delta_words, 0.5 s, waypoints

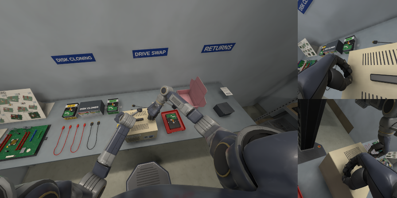R 39 685 353, 0 100 0, -77 0 -63, 10, tips 16 35 124, 23 55 124, 6 64 125, -10 40 58, -21 40 53. L -177 685 320, 0 100 -1, 68 -1 -73, 9, tips 16 -38 122, 24 -57 125, 6 -67 124, -9 -40 60, -21 -40 54. Base. Head -10 52. Camera 1679, 0 79 61, 100 0 0

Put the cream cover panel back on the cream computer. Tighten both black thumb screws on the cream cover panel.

R left 1 up 1 away 1 cw 51 close 10t501513496i499495499m499488496r499502498l500502498 L left 2 away 1 cw 51 close 9t500490496i498506498m500506498r499498497l500498497 B500500501 E500500
